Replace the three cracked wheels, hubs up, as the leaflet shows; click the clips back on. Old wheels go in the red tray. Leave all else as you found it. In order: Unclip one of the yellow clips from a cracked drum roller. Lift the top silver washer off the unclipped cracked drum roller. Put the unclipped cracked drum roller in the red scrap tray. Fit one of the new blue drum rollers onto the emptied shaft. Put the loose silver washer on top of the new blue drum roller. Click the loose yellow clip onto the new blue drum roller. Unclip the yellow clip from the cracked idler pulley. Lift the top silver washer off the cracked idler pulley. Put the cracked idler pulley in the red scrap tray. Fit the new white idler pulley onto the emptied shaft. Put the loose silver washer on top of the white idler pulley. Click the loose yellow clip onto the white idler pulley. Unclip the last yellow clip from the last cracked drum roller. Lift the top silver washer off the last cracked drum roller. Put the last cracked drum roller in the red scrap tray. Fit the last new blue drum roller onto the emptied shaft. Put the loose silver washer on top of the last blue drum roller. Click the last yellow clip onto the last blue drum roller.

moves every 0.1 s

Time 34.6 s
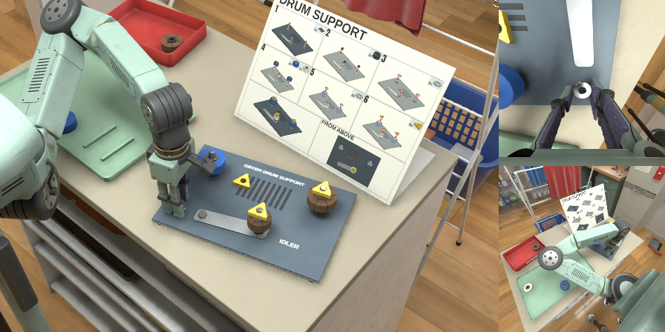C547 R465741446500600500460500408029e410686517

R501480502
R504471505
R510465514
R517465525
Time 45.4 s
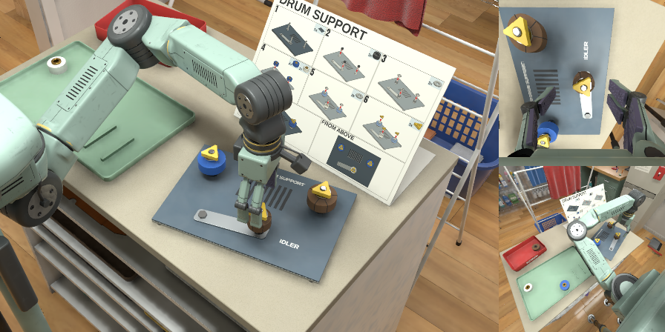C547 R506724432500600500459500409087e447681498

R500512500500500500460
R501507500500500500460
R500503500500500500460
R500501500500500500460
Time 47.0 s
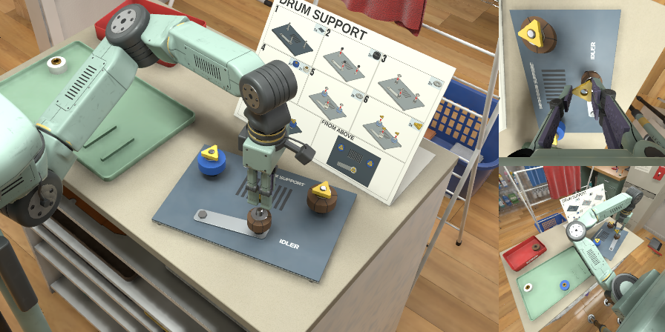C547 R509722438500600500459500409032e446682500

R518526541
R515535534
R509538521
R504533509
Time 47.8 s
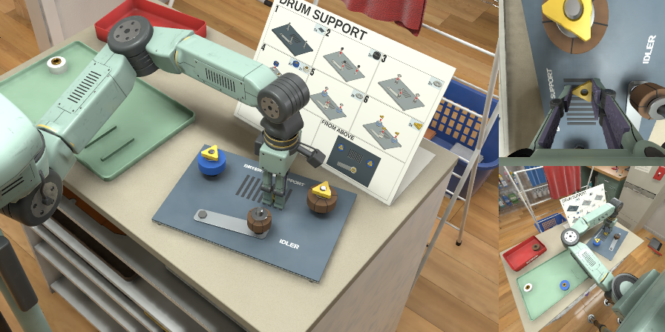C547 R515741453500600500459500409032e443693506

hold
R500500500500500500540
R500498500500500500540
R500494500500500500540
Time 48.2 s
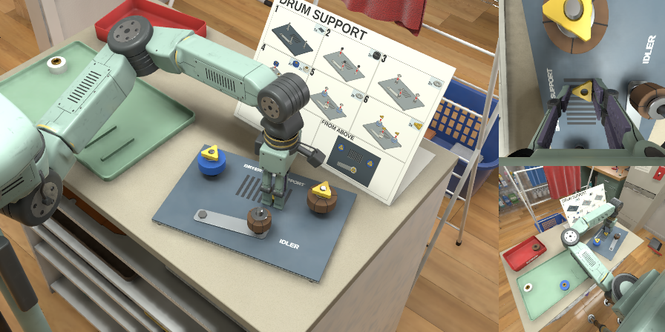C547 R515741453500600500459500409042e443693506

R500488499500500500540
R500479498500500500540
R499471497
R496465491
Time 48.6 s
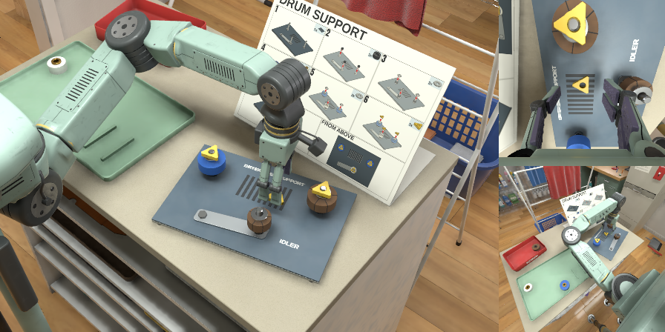C547 R515732452500600500459500409076e443689505

R492464484
R488472474
R485483467
R485494464
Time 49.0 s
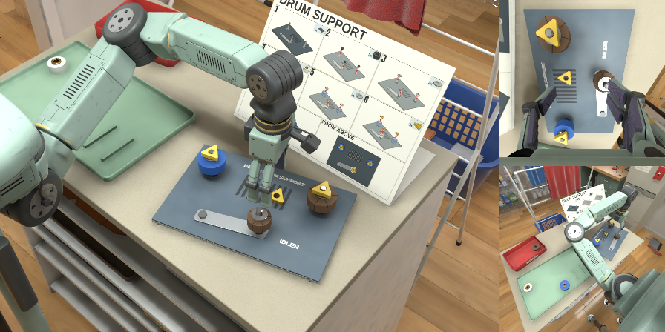C547 R509721440500600500459500409086e444682500

R486500467
R489505476
R492507484
R497505493
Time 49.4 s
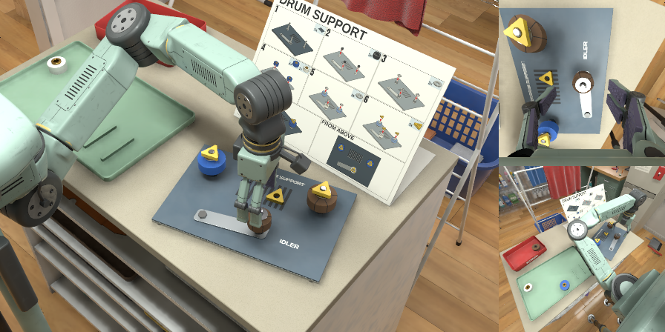C547 R505723431500600500459500409086e447680498

R499502498
hold
R500500500
R500502500500500500460
R500510500500500500460e502508503
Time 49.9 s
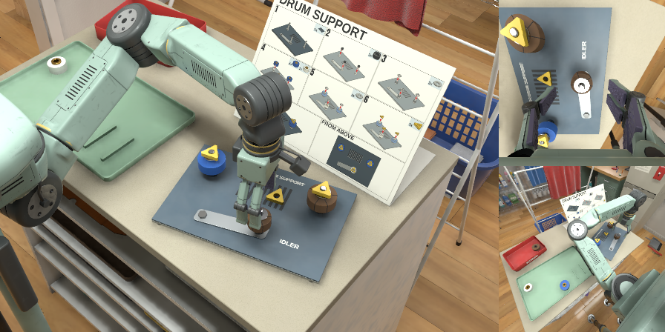C547 R505724431500600500459500409086e447680498

R499518501500500500460
R500517500
R500510500
R500503500500500500460
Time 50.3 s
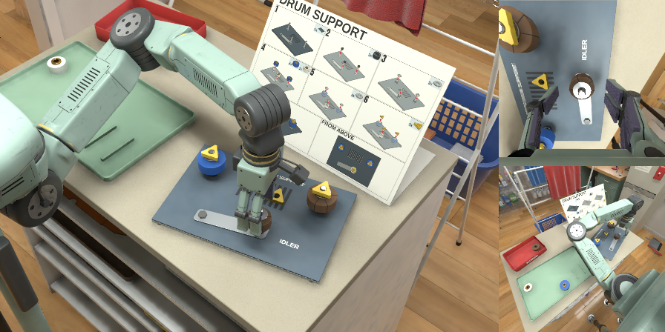C547 R505729431500600500459500409075e448683499

R500501500500500500460
R500500500500500500460
R500500500500500500462
hold
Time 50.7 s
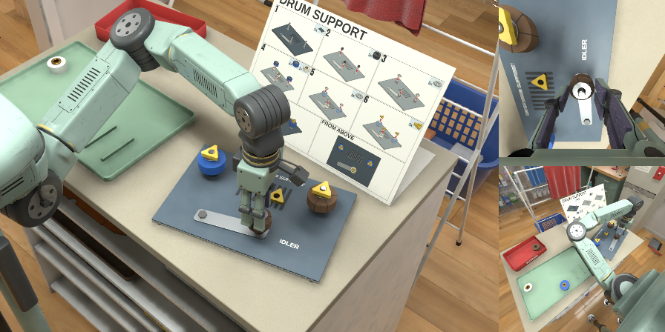C547 R505730431500600500459500409040e448683499

hold
hold
R500497500
R500493500
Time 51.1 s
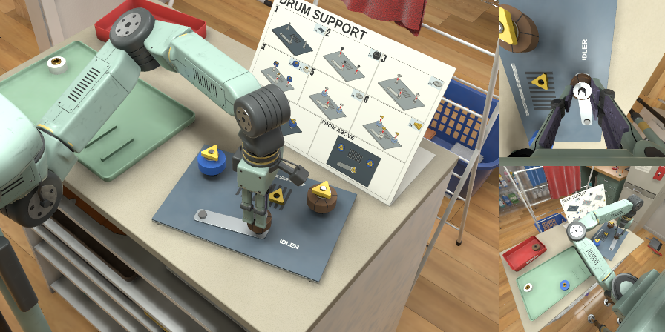C547 R505729431500600500459500409030e448683499

R500488500
R501485498
R508483490
R515484481
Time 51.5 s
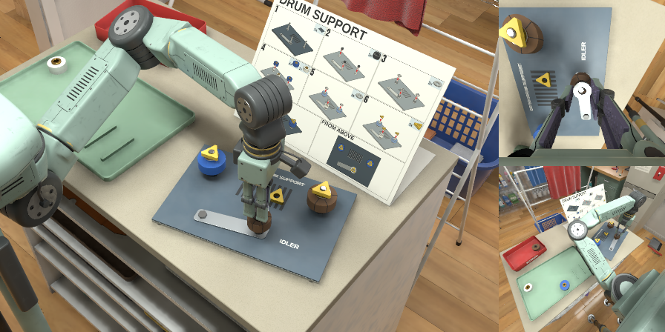C547 R506723430500600500459500409029e449681497

R520491476
R521502475
R517523480
R512541486
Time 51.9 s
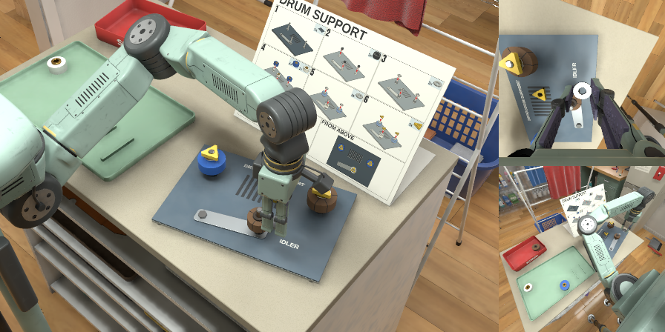C547 R514725420499600501459500409029e458680487

R506545493
R502538497
R500525499
R500514500
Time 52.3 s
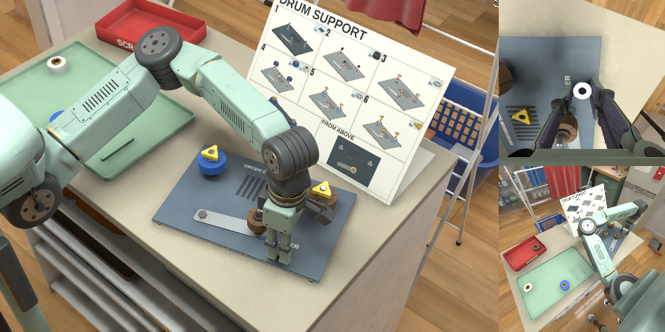C547 R516740418500600500459500409029e461687488

hold
R500502501
hold
hold
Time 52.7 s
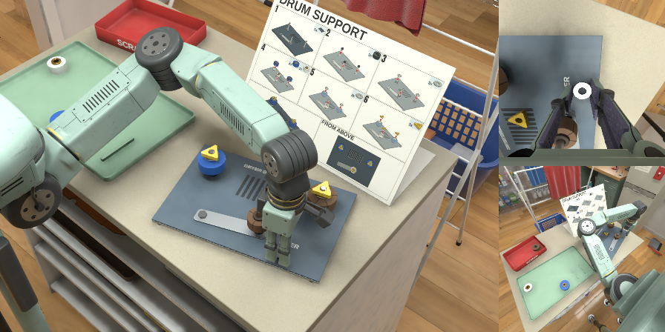C547 R516742418500600500459500409029e460687489

R500500500500500500540
R500499500500500500540
R500496500500500500540
R500491501500500500540
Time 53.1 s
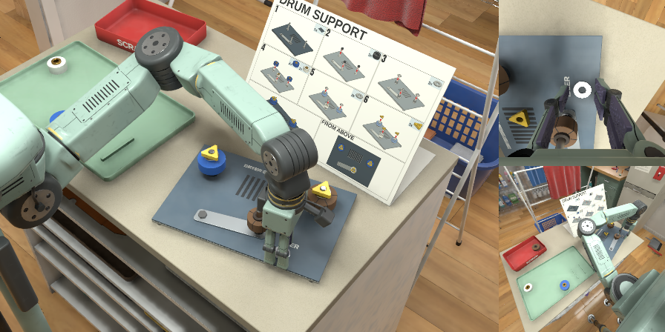C547 R516741418500600500459500409049e460687489

R500481501500500500540
R498470502500500500540
R493462507500500500536
R489460514
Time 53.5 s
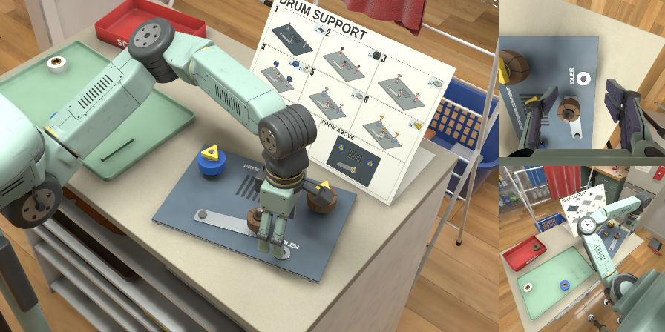C547 R514728420500600500459500409084e458682488

R483471522
R478485527
R480499523
R486505517
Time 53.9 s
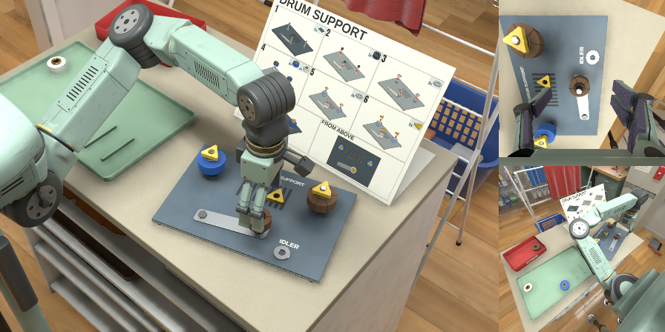C547 R506722430501600500459500409098e449679496

R493505509
R498503503
hold
hold
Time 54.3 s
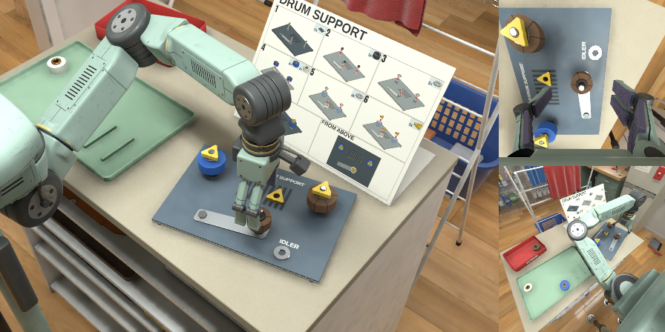C547 R505723431500600500459500409098e447680498

R500518500500500500460e503511504
R500534500500500500460
R500532500500500500460
R500517500500500500460
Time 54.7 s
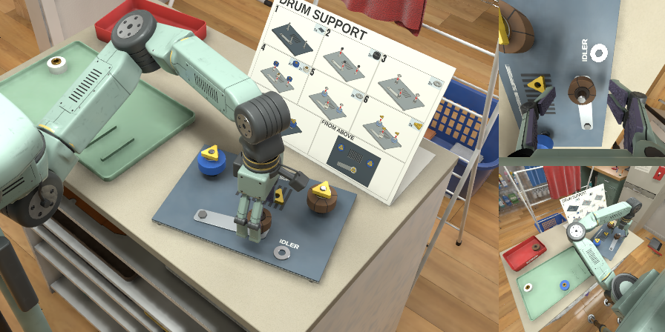C547 R505734431500600500459500409084e448685500

R500507499500500500460
R500503500500500500460
R500500500500500500460
R500499500500500500460
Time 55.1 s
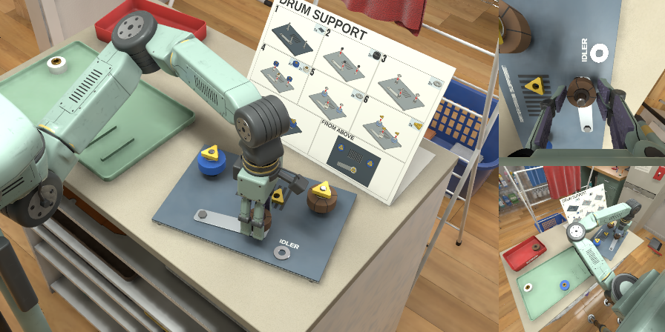C547 R505735431500600500459500409048e448686500

R500500500500500500460
R500500499500500500460
R500500499500500500490
R500500499500500500490
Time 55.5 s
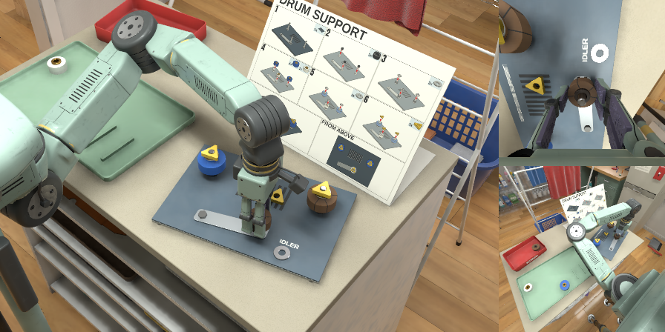C547 R505735431500600500459500409043e448685500

R500500499499500500490
R500499499
R500493499
R500484499
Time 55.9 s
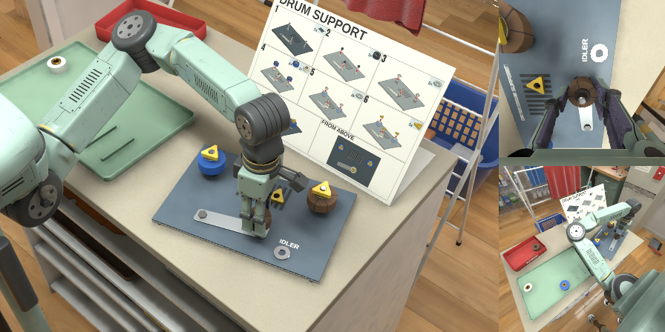C547 R505733431500600500459500409043e448685500

R500473499
R499466500
R497465506
R493470514
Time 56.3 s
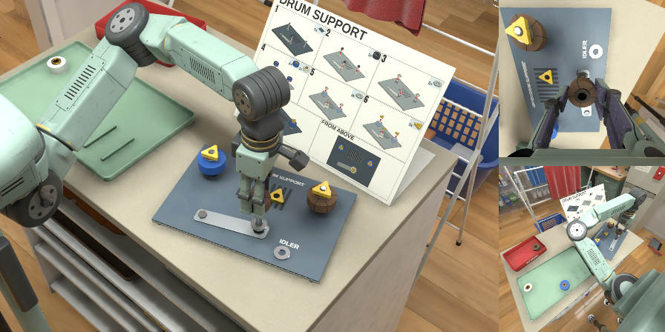C547 R505720433500600499459500409043e446680498

R488481529500501500500
R482493543
R478500551500501501500
R477502553501501501500
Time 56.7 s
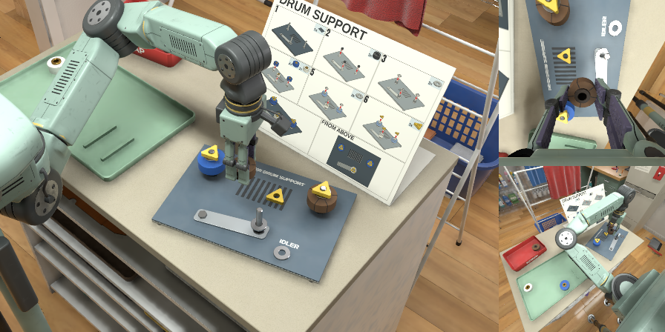C547 R497717450500600499458499409043e434681507

R477503553501501501500
R477504554501501501500
R477503554500502500500e453506516
R476503555e452504513
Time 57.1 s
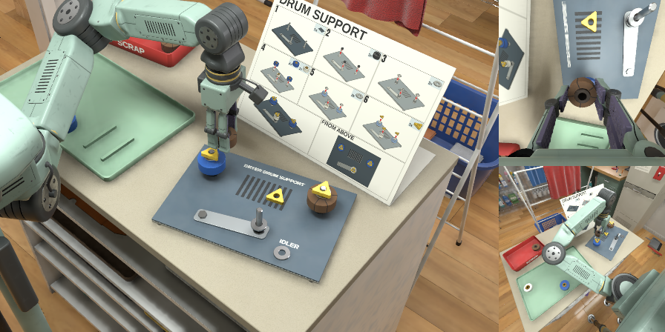C547 R487718473500600499456499410043e416686516

R475503555e451500508
R476503554501501501500e454498504
R477503555501501501500e459502503
R477503554e462502501
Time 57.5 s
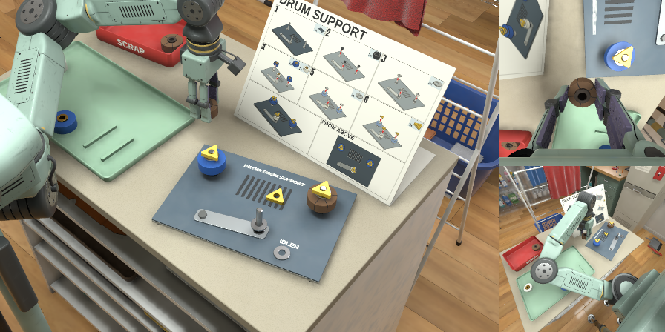C547 R477720495500600499455499411043e397687518

R477504554500501500500e463499498
R476503555e467502498
R477502554501501500500e473506499
R477503554501501500500e475498495
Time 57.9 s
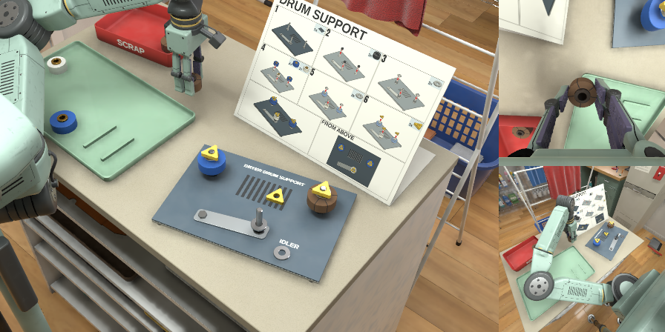C547 R467721518500600499453499412043e383689518

R477503553501502500500e479496494
R476503554e483502497
R477503554
R477503554501501500500
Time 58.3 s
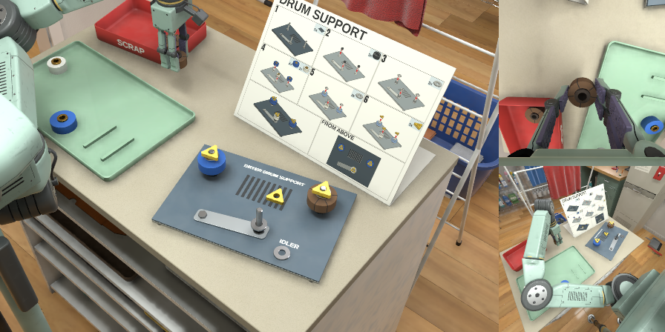C547 R457722540500600499452499412043e375689516

R477503554
R477504555501501501500e500494498
R477503555500501501500e504492498
R478502553501501500500e507498501
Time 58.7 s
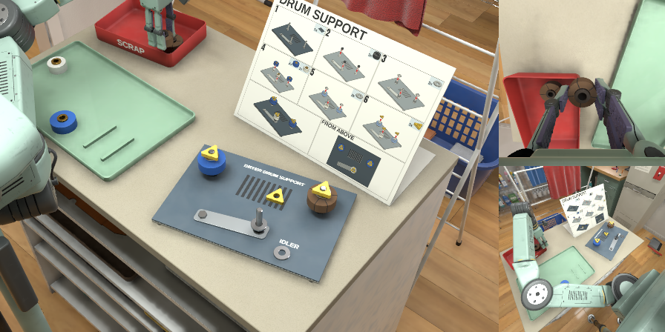C547 R447724563499600499450498413043e375689516

R477503554e511504504
R479504552501501500500e516503504
R481505547501501500500e519504505
R485508538502501500500
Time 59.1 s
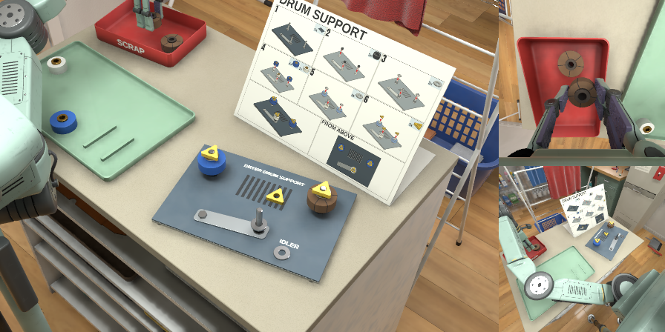C547 R438725583500600499449499414043e381690518

R491513526502501500500
R496515514
R501510504
R501504501
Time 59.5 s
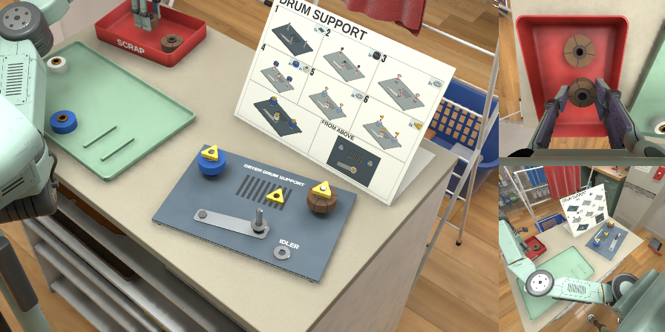C547 R436730589500600500448500414043e383693519

hold
hold
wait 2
R501499499
hold
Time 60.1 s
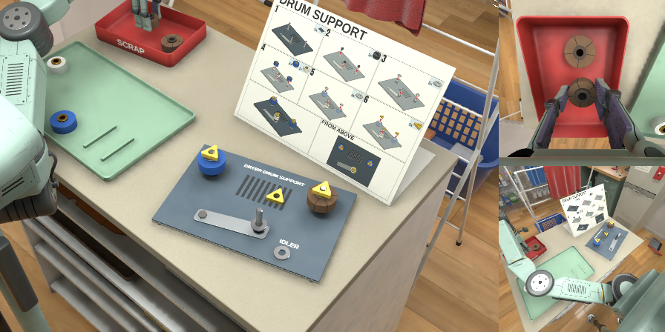C547 R436730589500600500449500414043e384693519

hold
hold
R500510500
R500520499500499500500
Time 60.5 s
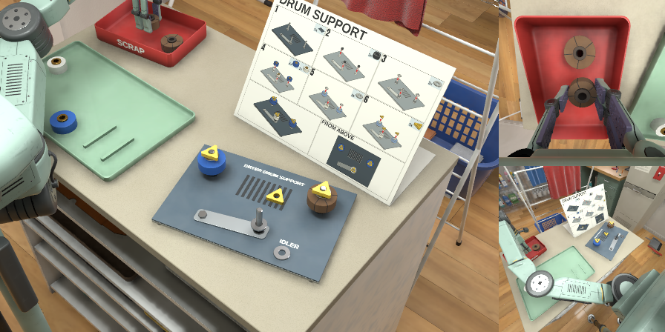C547 R436733589500600500449500414043e383694520

R500527499
R500526500
R500520500
R500512500
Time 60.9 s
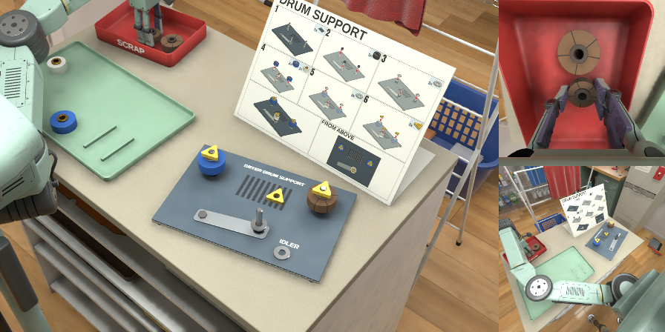C547 R436742588500600500449500414043e380699520

R500505500
hold
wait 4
R499501500
hold
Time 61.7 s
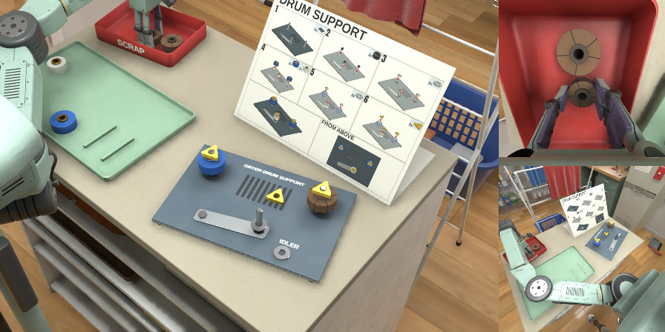C547 R436743588500600500449500414043e379700520

hold
R500500501500500500516
R500499500
R500495500
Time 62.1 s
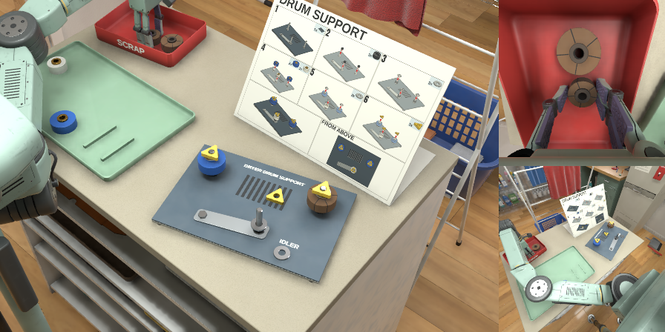C547 R436743588500600500449500414051e379700520

R500490500
R500485500
R500482500
R496477498
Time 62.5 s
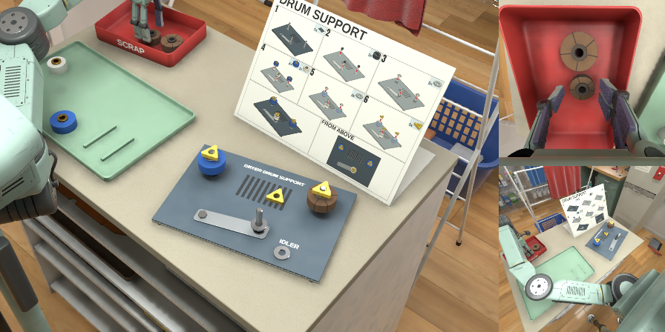C547 R436736588500600500449500414059e381697520

R489474494
R476478488
R465486481
R456493477
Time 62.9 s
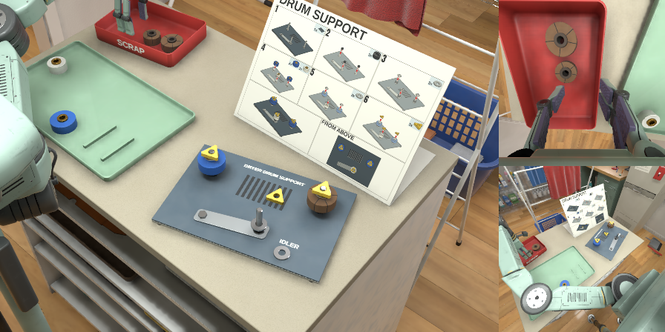C547 R425728583500600501449501414059e372692517

R453497476499500500500
R451498475
R451498474
R451498474
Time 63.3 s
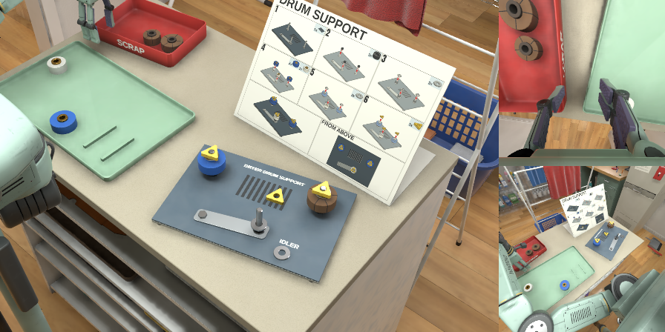C547 R405727572500600501449501414059e351692507

R452498475e460491468
R451499475e463488465
R454499476e467495467
R462506480
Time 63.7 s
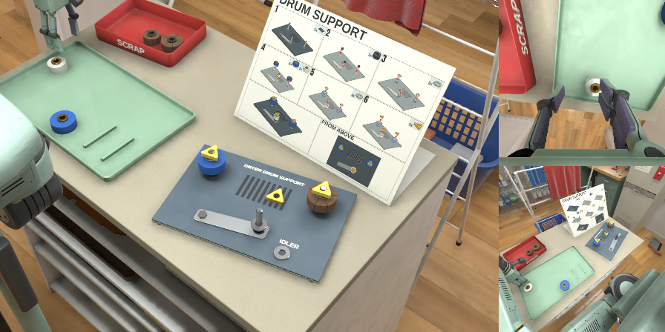C547 R386727562500600501449501414059e335690493

R472513485
R483518491
R492517496
R498511499
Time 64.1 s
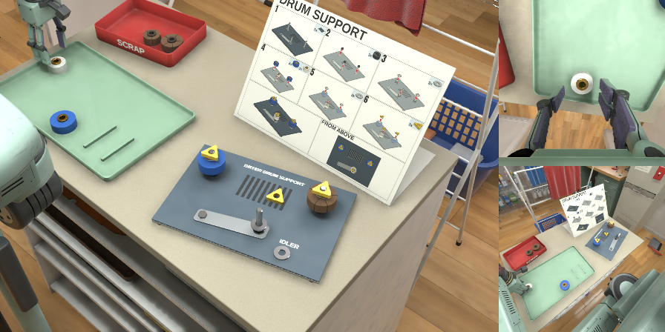C547 R380734559500600500449500414059e328693487

hold
hold
R500512500500504500497
R500523500500509500500
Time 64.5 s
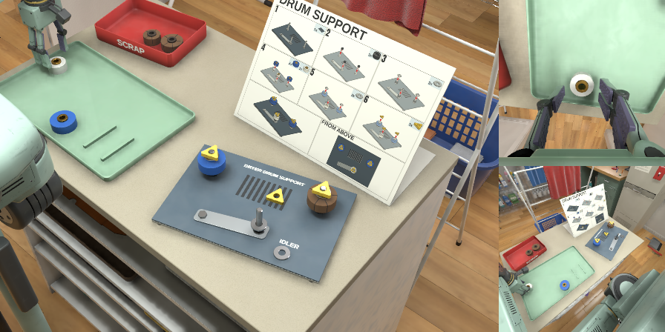C547 R380737558500600500446500416057e328695487

R500524500
R500517500500503500500
R500508500
R500503500
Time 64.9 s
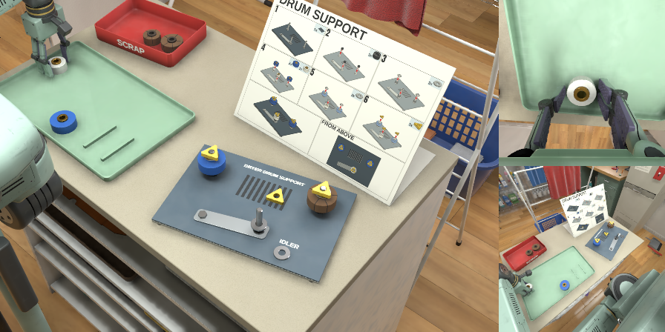C547 R380743559500600500442500418056e327699488

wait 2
R500500500500500500460
R500500500500500500460
R500500500500500500460
R500500500500500500460
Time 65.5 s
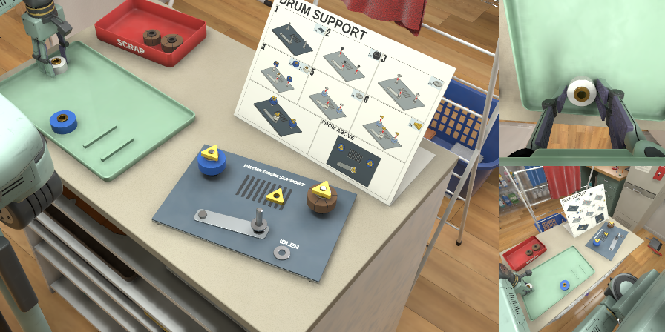C547 R380743559500600500442500418045e327699488

R500500500500500500460
R500500500500500500490
R500500500500500500490
R500500500500500500490
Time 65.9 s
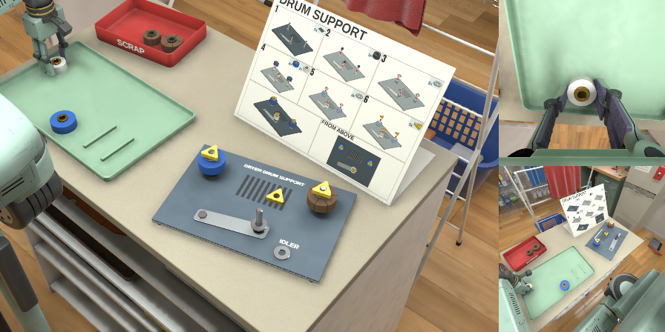C547 R380743559500600500442500418044e327699488

R500498500
R500494500
R501487498
R504479494500499500500
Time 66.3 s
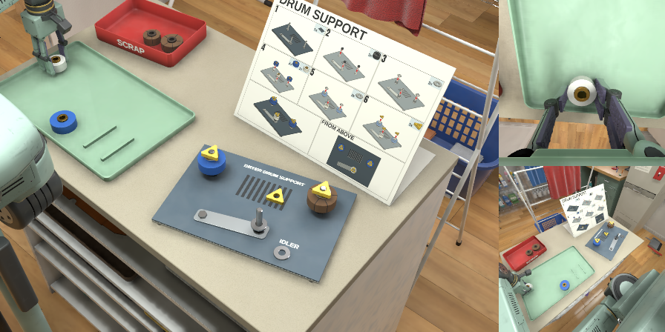C547 R380741558500600500442500418044e327698487

R511476485
R521480473500499500500
R529486463
R533491457499498500500
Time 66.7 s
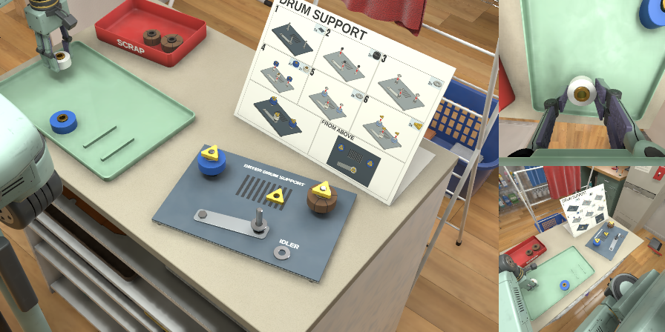C547 R388732548500600501443500418044e327693485

R536494454499498500500
R537494454499498500500
R537494455
R538494454499498499500e508484500
